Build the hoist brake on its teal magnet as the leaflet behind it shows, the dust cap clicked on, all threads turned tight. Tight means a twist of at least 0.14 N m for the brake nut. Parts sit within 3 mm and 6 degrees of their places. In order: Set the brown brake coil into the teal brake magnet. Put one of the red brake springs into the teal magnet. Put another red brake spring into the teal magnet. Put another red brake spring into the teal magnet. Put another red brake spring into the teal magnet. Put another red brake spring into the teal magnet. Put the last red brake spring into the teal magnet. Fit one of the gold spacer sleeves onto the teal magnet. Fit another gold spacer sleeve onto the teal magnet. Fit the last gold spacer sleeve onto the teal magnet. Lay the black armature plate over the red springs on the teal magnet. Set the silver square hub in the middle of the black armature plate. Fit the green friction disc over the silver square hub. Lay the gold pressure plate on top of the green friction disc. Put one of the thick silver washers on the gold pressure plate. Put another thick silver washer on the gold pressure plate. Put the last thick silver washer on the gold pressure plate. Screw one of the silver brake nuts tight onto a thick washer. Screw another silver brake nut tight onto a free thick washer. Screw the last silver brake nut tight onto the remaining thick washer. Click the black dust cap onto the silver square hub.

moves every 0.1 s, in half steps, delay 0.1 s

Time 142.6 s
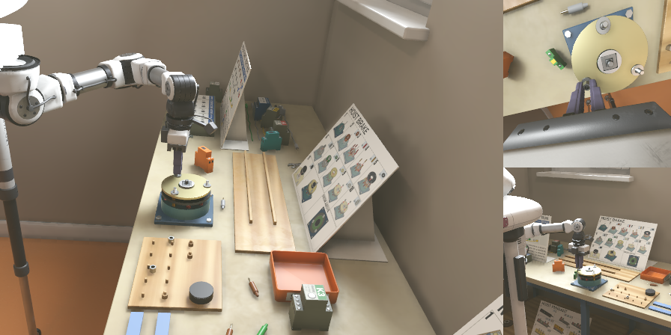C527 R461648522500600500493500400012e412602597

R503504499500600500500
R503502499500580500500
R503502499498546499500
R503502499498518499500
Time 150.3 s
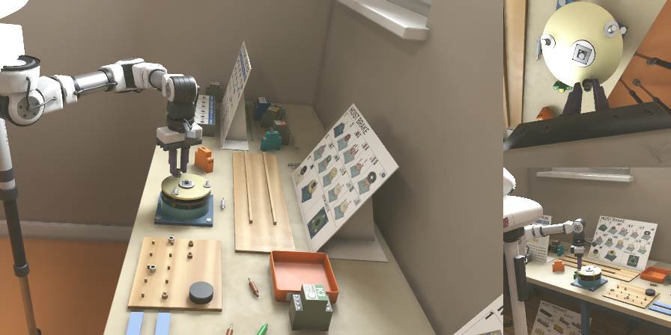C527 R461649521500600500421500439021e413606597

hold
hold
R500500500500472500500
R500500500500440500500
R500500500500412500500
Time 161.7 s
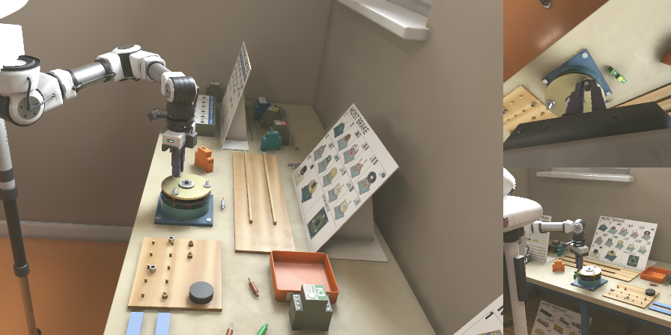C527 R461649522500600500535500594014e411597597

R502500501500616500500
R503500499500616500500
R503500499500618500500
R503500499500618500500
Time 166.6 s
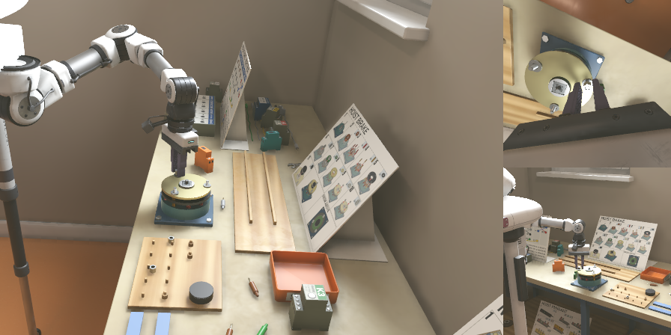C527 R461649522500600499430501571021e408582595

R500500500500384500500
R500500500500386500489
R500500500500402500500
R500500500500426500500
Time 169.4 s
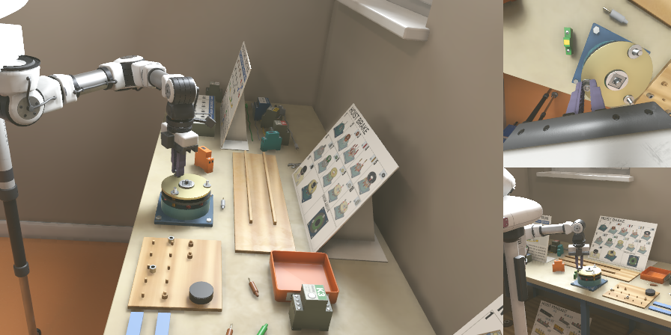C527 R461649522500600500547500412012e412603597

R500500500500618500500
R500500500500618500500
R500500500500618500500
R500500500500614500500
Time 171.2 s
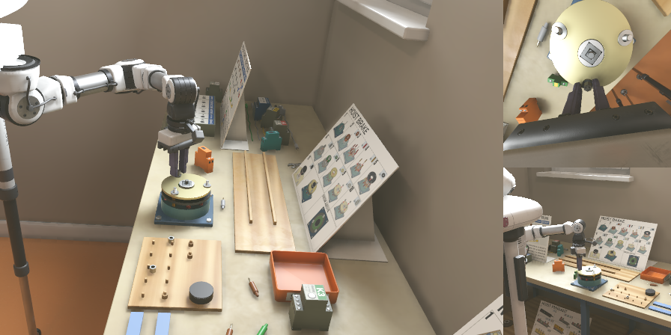C527 R462649522500600500446500416021e413606597

R500500500500390500500
R500500500498390499500
R500500500498390499500
R500500500500388500500
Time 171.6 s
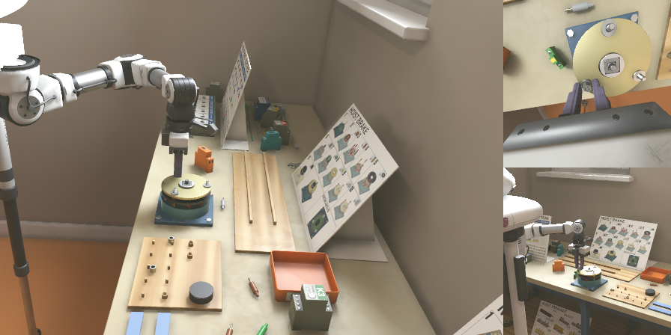C527 R461650522500600499521499402021e412603597

R500500500500388500500e499484497
R500500500500388500500
R500500500500390500500
R500500500500390500500
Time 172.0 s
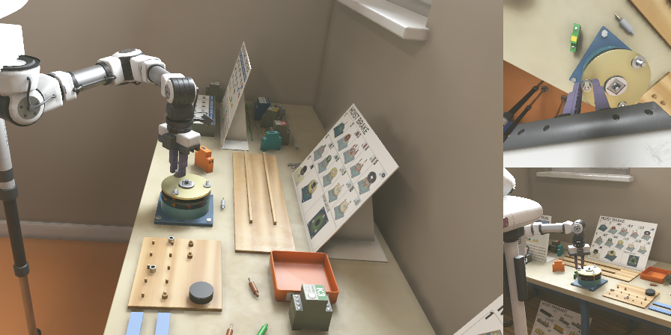C527 R461650522501600500584499446021e411599597

R500500500500390500500
R500498500498388499500
R500498500498388499500
R500500500500388500500
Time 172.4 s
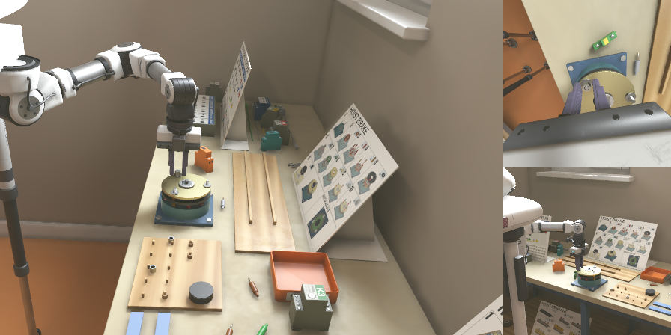C527 R461649522501600500595500531021e410593597

R500502500500390500500
R500500500500390500500e497482497
R499500502500388500500
R500500500500388500500
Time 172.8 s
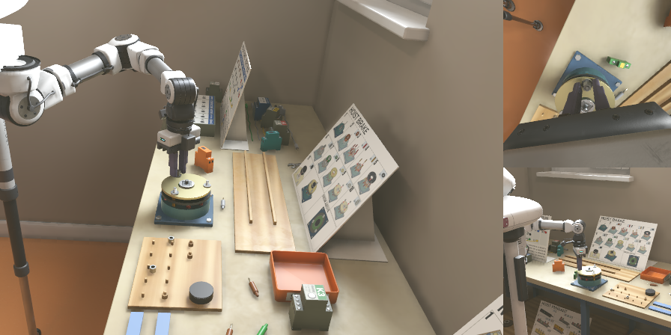C527 R461650522500600500546500589021e409588596

R500500500500390500500
R500498500500390500500
R500500500498388499500e496490498
R500500500498388499500e499504502
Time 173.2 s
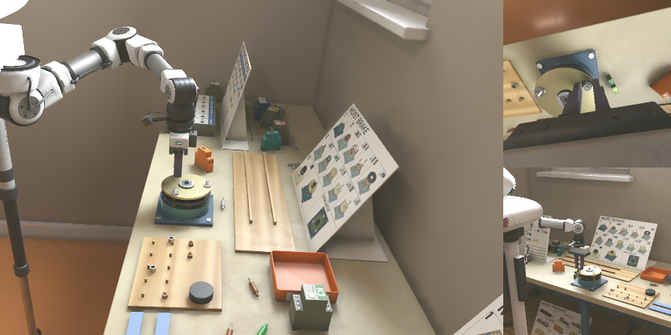C527 R461649522500600500469500595021e408583595

R500500500500392500500
R500500500500408500500e498486495
R501500498500428500500e504512502
R500500500500458500500e506526507
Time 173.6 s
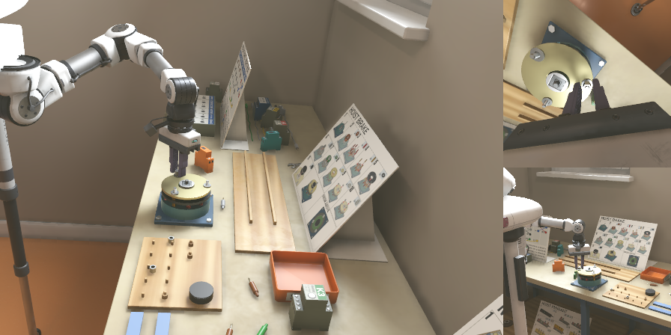C527 R461649522500600500418500557021e408581595

hold
hold
R500500500500500500488
hold
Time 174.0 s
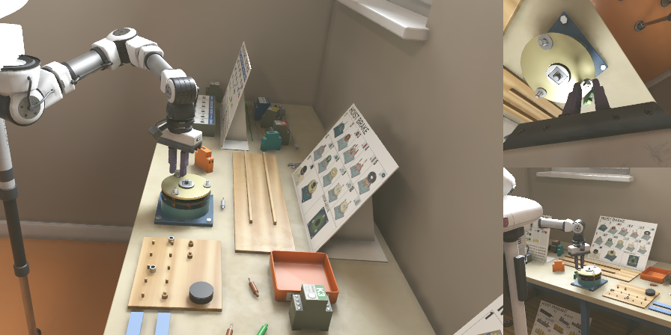C527 R461649522500600499409500541021e408585595

hold
hold
hold
hold
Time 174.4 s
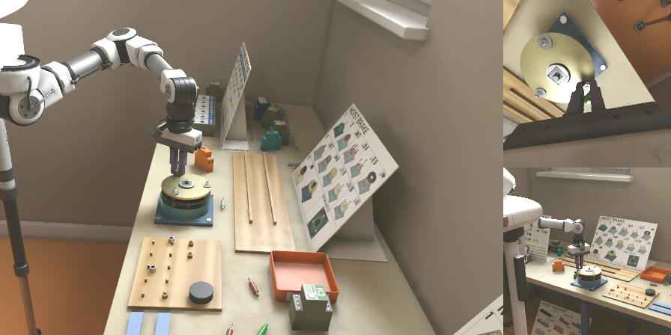C527 R461650522500600499409500541012e408585595

R500500500500504500496
R500500500500526500500
R500500500500552500500
R501500498500580500500
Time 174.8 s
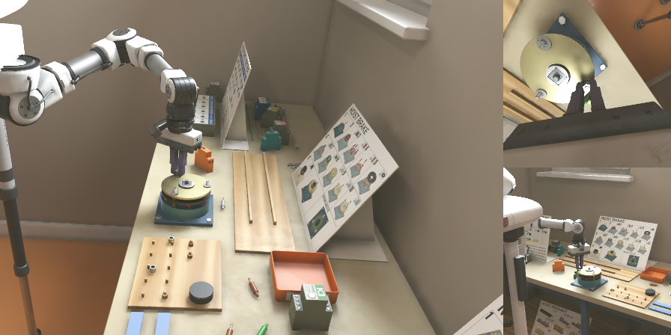C527 R461650522500600499414500552012e409586596

R501500498500598500500
R500500500500606500500
R500500500500608500500
R500500500500610500500
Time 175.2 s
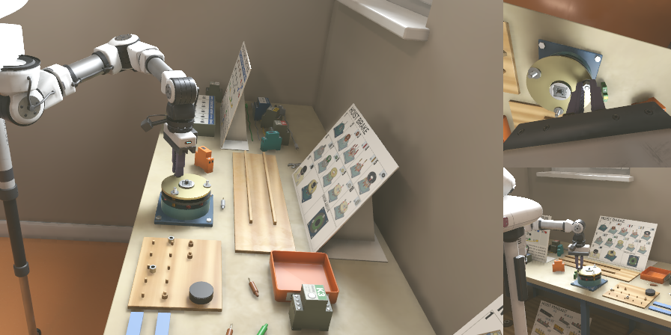C527 R461650522500600500458500591012e410590596

R500500500500610500500
R500500500500608500500e505530504
R500500500500608500500
R500500500500608500500
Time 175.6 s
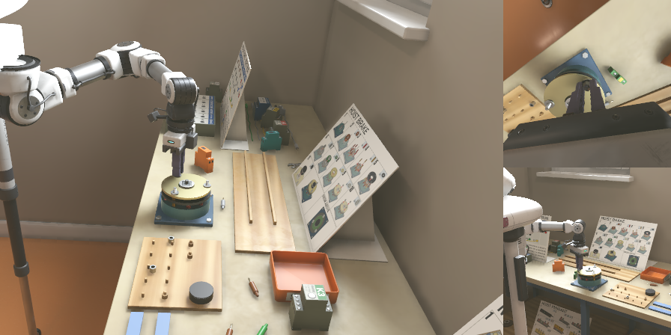C527 R461650522500600500542500591012e411597597

R500500500500610500500
R500500500500610500500
R502500501500610500500
R502500501500608500500
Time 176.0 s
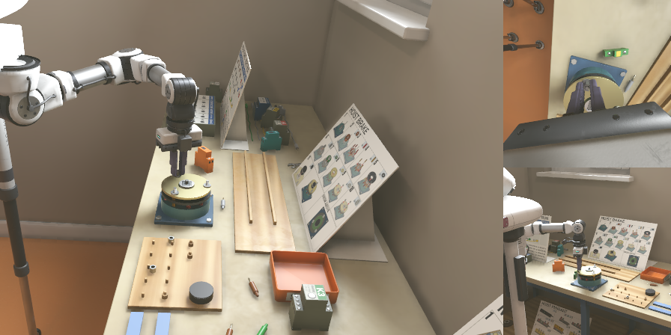C527 R461650522500600500590500544012e412600597

R502500501500608500500
R502500501500608500500
R502500501500606500500e505522498
R502500501500592500500
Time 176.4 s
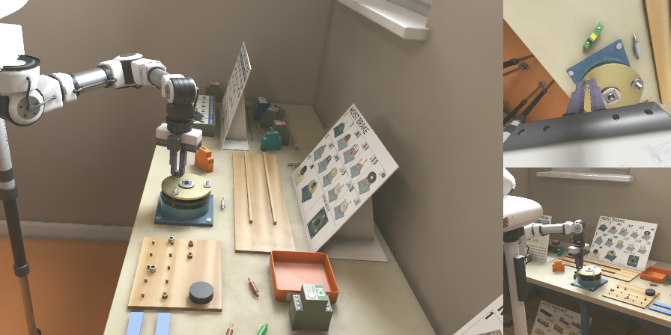C527 R461650522500600500592500461012e412604597

R502500501500572500500
R502500501500542500500
hold
hold
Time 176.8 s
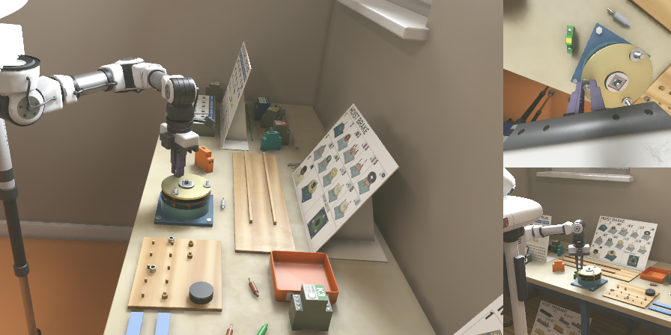C527 R461650522500600500567500426012e413606597

hold
R502500501500520500500e495476502
R502500501500544500500e496470500
R502500501500566500500
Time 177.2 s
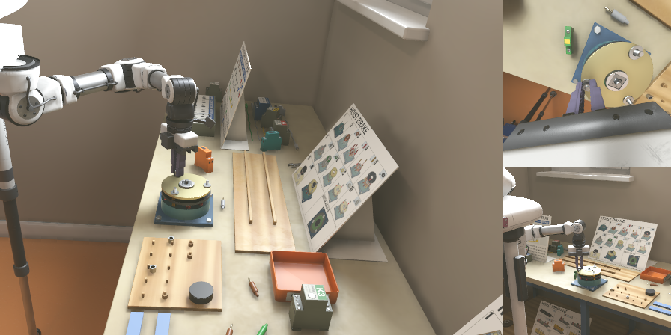C527 R461650522500600500563500422012e412605597

R502500501500578500500
R502500501500574500500
R502500501500558500500
R502500501501534498500
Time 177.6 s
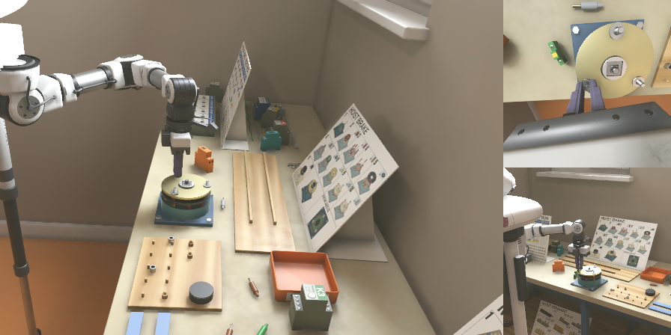C527 R461650522500600500514500401012e412604597

hold
R503500499500504500500
hold
hold
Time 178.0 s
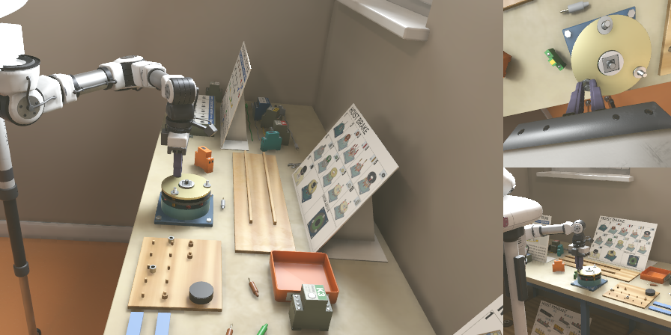C527 R461650522500600500504500400012e412604597

R502500501498518499500
R502500501498538499500
R502500501500556500500
R502500501501564498500
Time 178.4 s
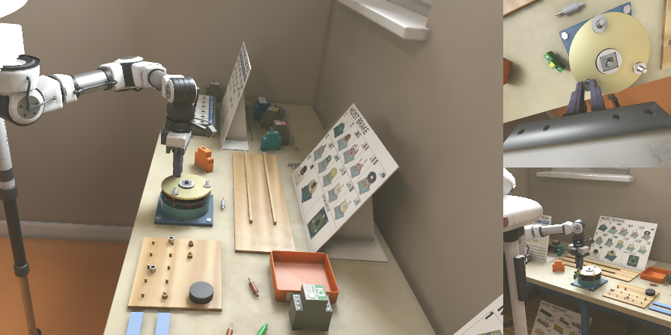C527 R461650522500600499488499401013e413605597

R500500500501560498500
R500500500500550500500
R500500500500530500500
hold
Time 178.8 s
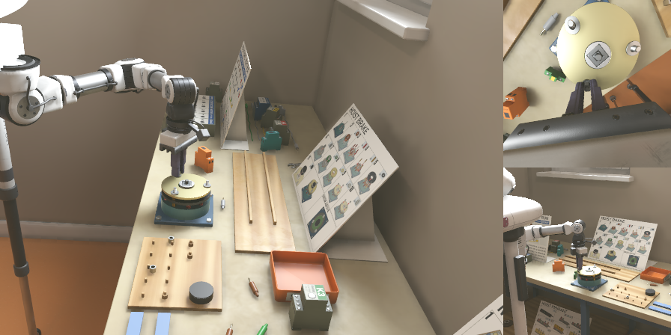C527 R461650522500600499452499412014e413607597

hold
R500500500500502500510
R500500500500502500507
hold
hold
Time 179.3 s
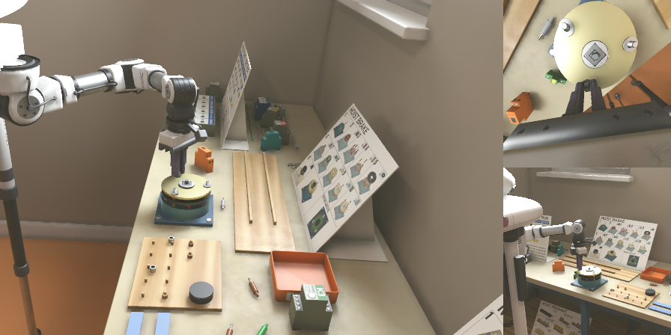C527 R461650521500600499450500413014e413607597

R500498500
R500482500e499474497
R500464496e498448495
R499454467500498500500e516442478
